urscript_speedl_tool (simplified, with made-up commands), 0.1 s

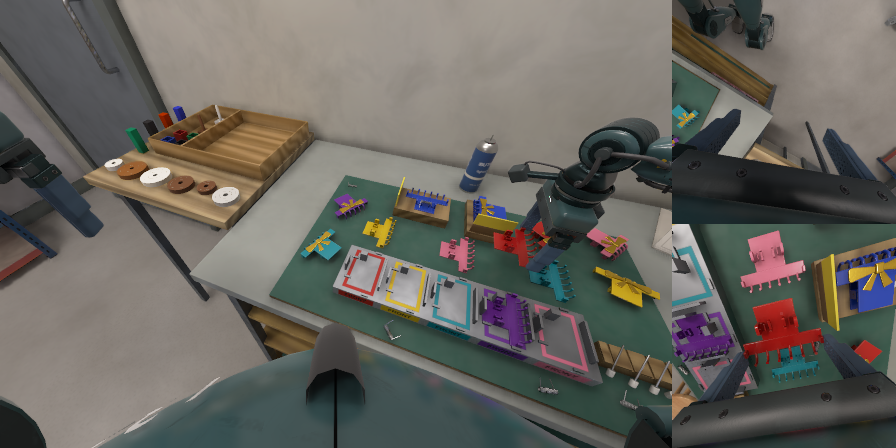R 381 378 314, 1 100 1, 37 -1 93, 99. L -343 206 199, 0 100 0, -100 0 0, 110. Base. Head 0 46. Camera 1311, 0 72 70, 100 0 0

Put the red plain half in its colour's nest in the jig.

right: speedl(in_tool([0.147, -0.074, -0.008, 0.00, 0.00, 0.00]), a=5)
right: rq_move(43)
left: speedl(in_tool([0.000, 0.000, 0.000, 0.00, 0.00, 0.00]), a=5)
left: rq_move(0)
set_base([0.000, 0.000, 0.00])
set_head([0.00, 0.00])
